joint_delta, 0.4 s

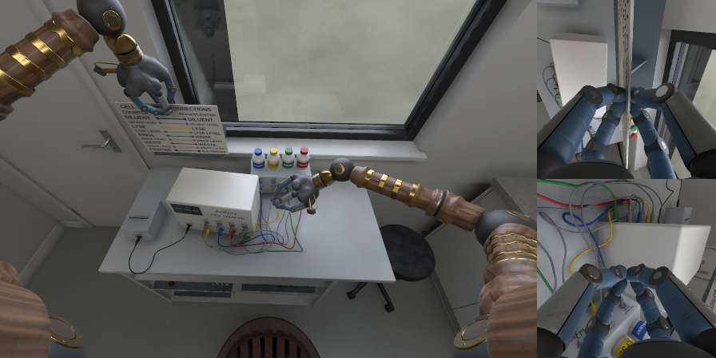R joints 57 65 -107 104 102 -48 -8, 598 -35 1026, -4 76 -65, 75 46 48, 9, tips 0 -12 179, 10 2 179, 5 17 182, -12 0 180. L joints 57 89 -71 103 83 -96 -93, 741 343 1360, 27 -1 -96, 70 69 19, 2, tips 0 12 178, 10 0 178, 1 -10 178, -10 1 178. Torso joints 516. Base. Head 0 50. Camera 116 2 1756, 64 0 -77, 0 -100 0

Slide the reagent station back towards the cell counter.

R538502532433539449368491t500502499i500499500m496492497r503500499 L501501502503499501501498t505477484i459514462m491543458r534481472 T499 B500499499
